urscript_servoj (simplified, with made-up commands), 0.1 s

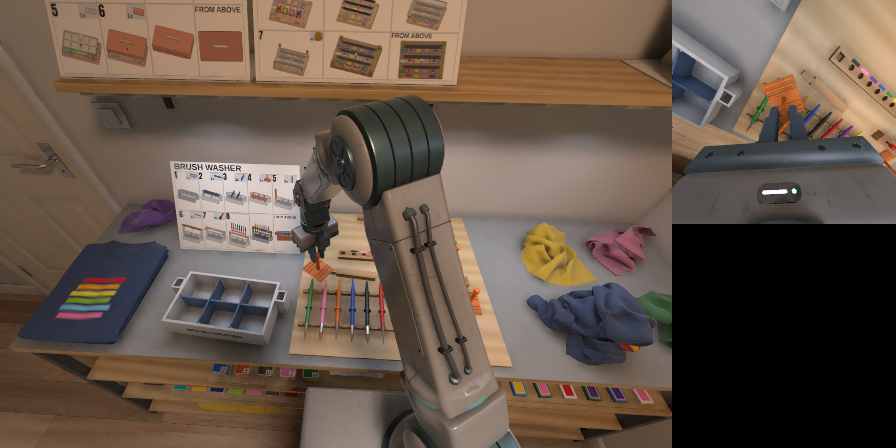R joints -29 34 -2 107 2 39 -11, 497 228 164, 1 0 -100, 60 -80 0, 14. Torso joints 609. Base. Camera 4 154 801, 69 3 -72, 5 -100 0
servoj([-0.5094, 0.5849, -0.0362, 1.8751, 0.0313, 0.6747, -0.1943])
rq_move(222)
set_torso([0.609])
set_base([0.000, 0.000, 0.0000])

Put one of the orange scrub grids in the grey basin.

servoj([-0.6063, 0.5720, -0.0105, 1.8969, 0.0163, 0.6731, -0.2129])
rq_move(255)
